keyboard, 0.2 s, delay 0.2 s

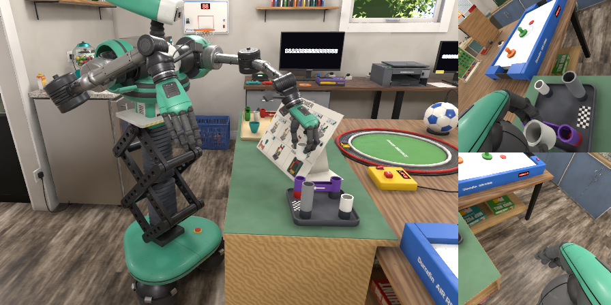R -103 265 783, 15 94 31, 37 24 -90, 96, tips 15 -12 123, 21 106 124, 4 106 125, -13 107 122, -28 104 102. L 240 392 984, -1 100 1, -67 -1 74, 27, tips 15 -25 124, 24 -67 126, 6 -67 125, -10 -43 56, -22 -42 51. Base. Camera 1338, 0 38 92, 100 0 0

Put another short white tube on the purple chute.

L> a1 x15
